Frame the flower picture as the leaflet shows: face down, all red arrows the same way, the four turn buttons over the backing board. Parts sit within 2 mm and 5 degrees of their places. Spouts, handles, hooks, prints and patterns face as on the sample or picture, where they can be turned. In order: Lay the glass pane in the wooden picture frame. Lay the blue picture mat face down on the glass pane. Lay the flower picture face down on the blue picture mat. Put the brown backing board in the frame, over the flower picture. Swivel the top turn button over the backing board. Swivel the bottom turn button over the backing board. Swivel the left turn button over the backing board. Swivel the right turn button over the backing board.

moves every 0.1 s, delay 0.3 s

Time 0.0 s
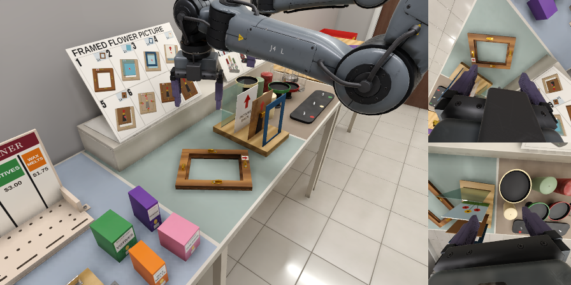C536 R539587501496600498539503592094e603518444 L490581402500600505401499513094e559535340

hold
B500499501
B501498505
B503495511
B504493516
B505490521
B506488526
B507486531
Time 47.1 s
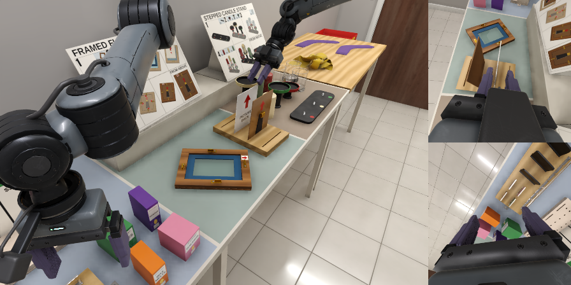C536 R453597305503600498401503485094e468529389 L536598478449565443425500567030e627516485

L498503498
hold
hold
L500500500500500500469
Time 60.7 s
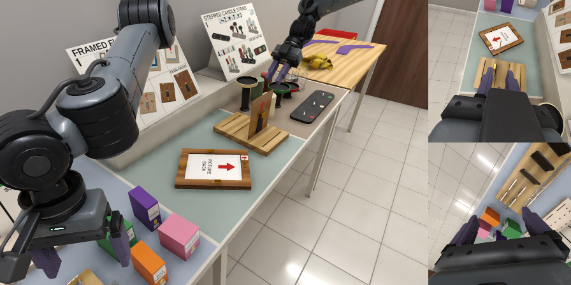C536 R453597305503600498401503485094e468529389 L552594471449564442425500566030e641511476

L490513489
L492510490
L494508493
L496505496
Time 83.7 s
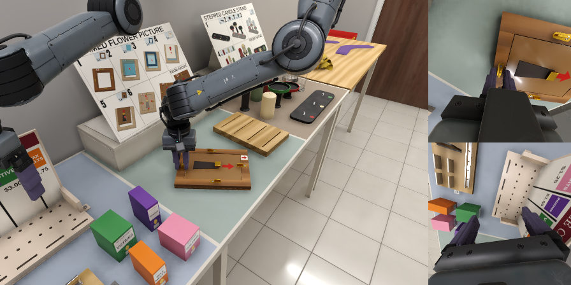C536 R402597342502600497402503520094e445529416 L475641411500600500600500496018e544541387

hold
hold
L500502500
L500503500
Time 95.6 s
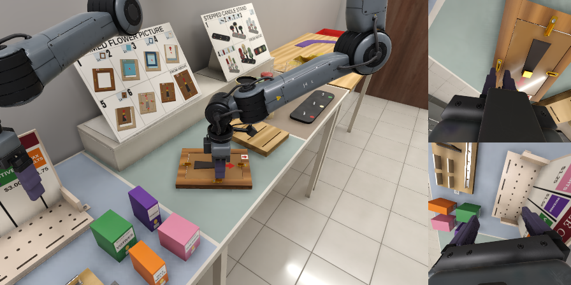C536 R402597342502600496402503520094e445529416 L505636396500600500499500600018e587548407

hold
L500501500
L500503500
L500505500
L501507500
L501508500
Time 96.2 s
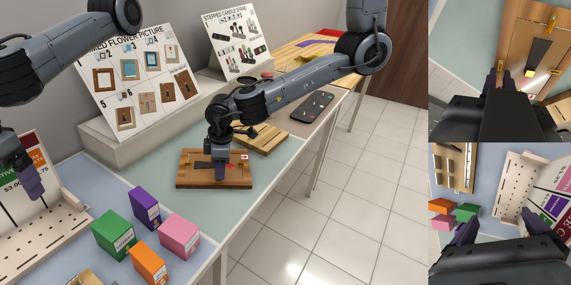C536 R402597342502600497402503520094e445529416 L505636396500600500502500600018e587548407

L501508499
L499506499
L499504500
L500503501500500500482
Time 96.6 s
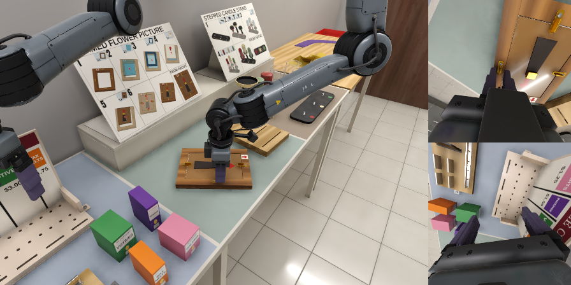C536 R402597342502600497402503520094e445529416 L505639396500600500502500600018e586548406

hold
hold
hold
hold
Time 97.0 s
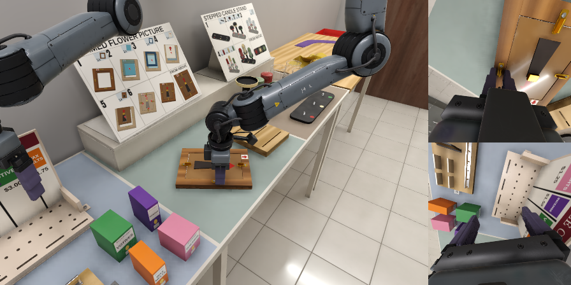C536 R402597342502600497402503520094e445529416 L505641396500600500502500600018e585548405

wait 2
L500502500
L500503500
L500505500
L500505500500497500500
L500506501500492500500
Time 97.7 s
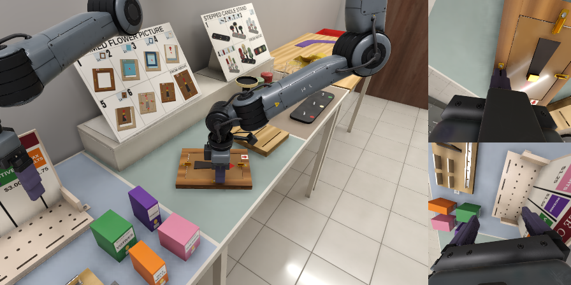C536 R402597342502600497402503520094e445529416 L505641396500600500502500600002e585548405

L500506503500483500500
L499506504500473500500
L498506505500466500500
L497506505500463500500
L496506505501462500500
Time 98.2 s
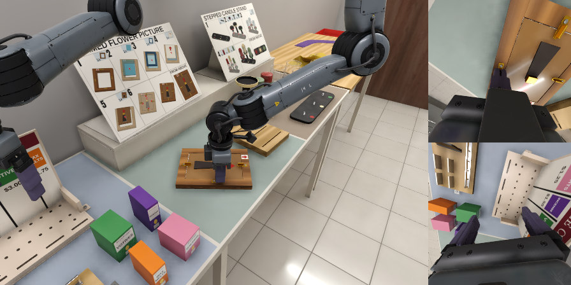C536 R402597342502600496402503520094e445529416 L505641396500600500489500599002e585548407

L496506505501461500500
L495506504500461500500
L495506503500461500500
L495506502500462501500
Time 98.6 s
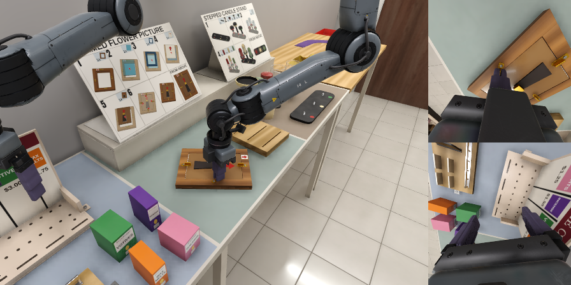C536 R402598342502600497402503520094e445529416 L504641398500600500440500580002e584548416

L495506502500464501500
L496506501500470500500
L497506501500479500500
L498505500500487500500
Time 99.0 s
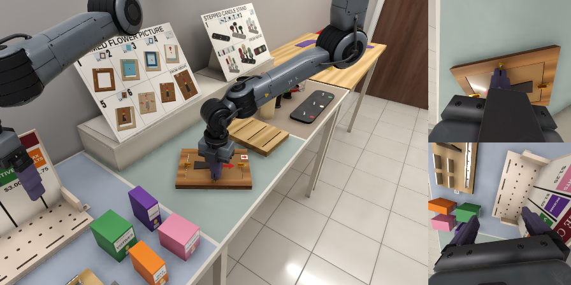C536 R402597342502600497402503520094e445529416 L502641400500600500406500534002e580549424

L500503500
L500502500
L500500500
hold
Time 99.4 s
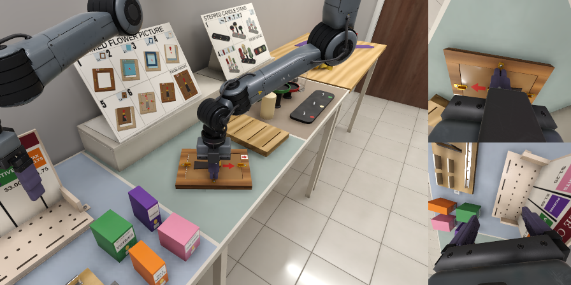C536 R402597342502600496402503520094e445529416 L500641400500600500400500502002e577549428

hold
L500500500501499500516
hold
L500500501500500500500
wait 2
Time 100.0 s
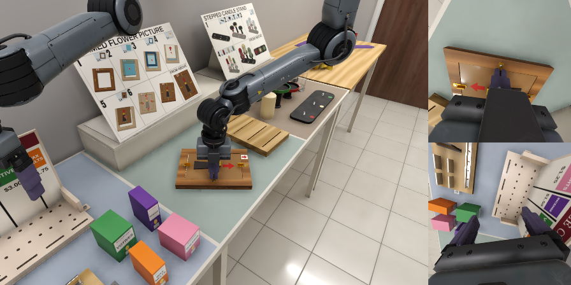C536 R402597342502600497402503520094e445529416 L500641400500600500400500500002e577548429

L500500500
hold
hold
L500498500
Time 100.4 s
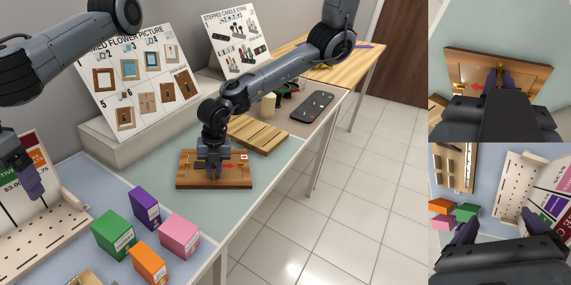C536 R402597342502600497402503520094e445529416 L500641400500600500400500500018e577548429

L500494500
L501488500
L501481501
L501473503500500500540
L502466507500500500540
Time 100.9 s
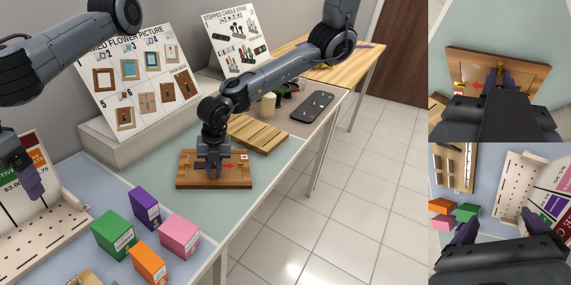C536 R402597342502600497402503520094e445529416 L500639400500600500400500500018e577548429

L504463511500500500540
L505461513500500500540
L505466512500500500540
L503476508500500500540
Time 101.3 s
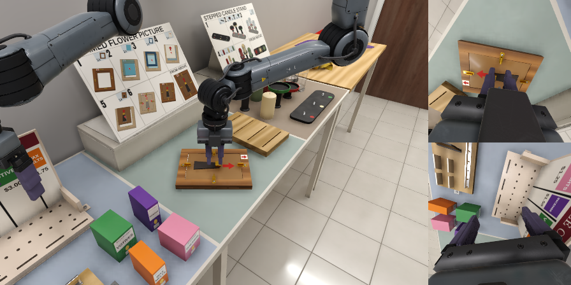C536 R402597342502600497402503520094e445529416 L501626403500600500400500500029e583548426

L501487505501500499531
L500495502
L500499500500500500500
L500500500
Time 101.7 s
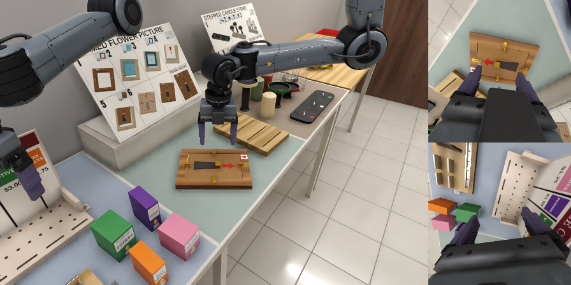C536 R402597342502600496402503520094e445529416 L503613407500600500400500500084e590547417

hold
hold
hold
hold
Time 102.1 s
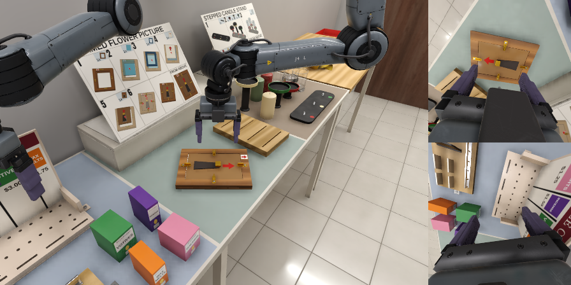C536 R402597342502600497402503520094e445529416 L503612408500600500400500500093e590547417

hold
hold
hold
hold
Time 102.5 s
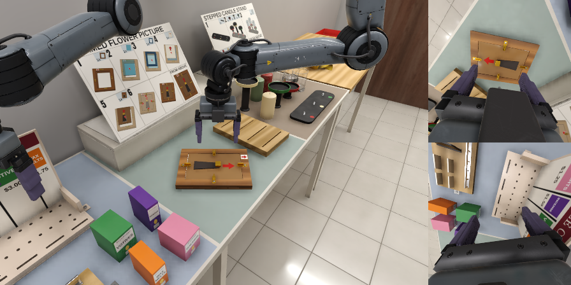C536 R402597342502600497402503520094e445529416 L503612407500600500400500500093e590547417

hold
hold
hold
hold
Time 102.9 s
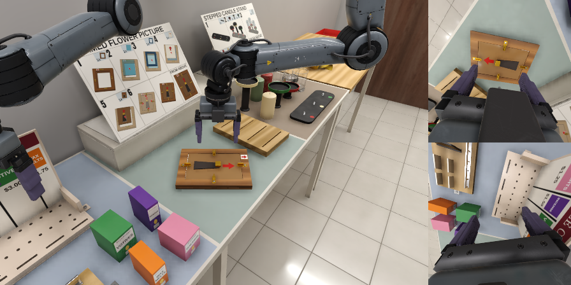C536 R402597342502600497402503520094e445529416 L503612407500600500400500500093e590547417

done
